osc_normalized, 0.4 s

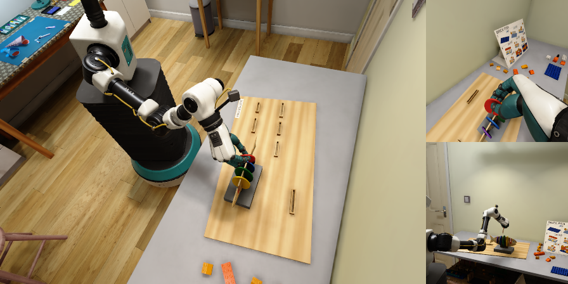R 631 -533 248, 55 10 -83, 1 -99 -11, 0, tips 15 39 124, 23 53 125, 6 52 125, -10 42 56, -22 42 51. Base. Camera 642 -863 864, -15 52 -84, 99 7 -14

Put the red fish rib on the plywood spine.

[-0.187, -0.336, -0.015, 0.060, 0.021, -0.436, 1.00, 0.000, 0.000, 0.000, 0.000, 0.000, 0.000, 0.000, 0.000, 0.000, 0.000, 0.000, 0.000, 0.000, 0.000, 0.000, 0.000, 0.000, 0.000]
